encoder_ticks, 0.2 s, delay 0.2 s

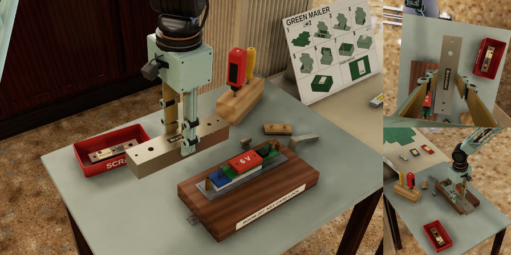R joints -38 35 108 1 37 35, 598 453 176, -2 0 -100, -3 100 0, 56. Torso joints 152. Base. Camera 241 -161 778, 42 66 -63, 84 -54 0
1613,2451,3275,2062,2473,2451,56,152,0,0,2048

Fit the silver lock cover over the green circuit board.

1691,2485,3199,2049,2510,2385,50,152,0,0,2048
